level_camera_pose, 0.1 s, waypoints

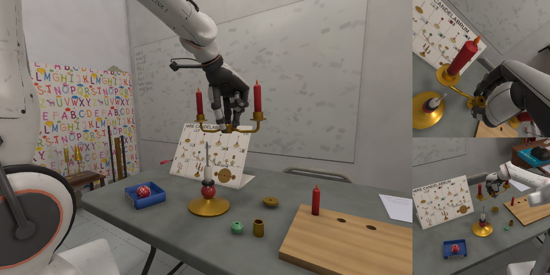R 69 76 688, 10 99 -7, 57 0 82, 22, tips 22 41 176, 34 84 178, 9 85 178, -15 60 80, -31 60 72. Base. Camera 378, 0 16 99, 100 3 0
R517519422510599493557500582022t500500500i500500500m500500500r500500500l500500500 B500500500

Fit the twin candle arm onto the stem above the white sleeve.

R502520430508599493555501583007t502522494i498489496m499490495l501500500 B501501500
